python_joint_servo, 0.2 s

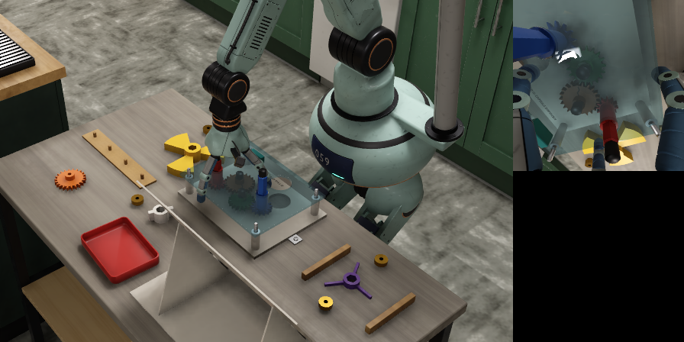R joints 0 13 124 0 33 51, 363 0 44, -1 0 -100, 63 -78 -1, 142, tips 0 -89 142, 72 42 144, -75 44 142. Torso joints 165. Base. Camera 1171 1030 1115, -51 -59 -63, -77 64 2
arm.servo_j([-0.001, 0.231, 2.159, 0.002, 0.570, 0.890])
arm.gripper.move(0.142)
arm.move_thumb(0.000, -0.089, 0.142)
arm.move_index(0.072, 0.042, 0.144)
arm.move_middle(-0.075, 0.044, 0.142)
torso.move(0.165)
base.move(0.000, 0.000, 0.000)

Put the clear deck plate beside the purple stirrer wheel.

arm.servo_j([-0.001, 0.183, 2.150, -0.002, 0.624, 0.895])
arm.move_thumb(0.000, -0.072, 0.148)
arm.move_index(0.055, 0.030, 0.150)
arm.move_middle(-0.057, 0.029, 0.149)
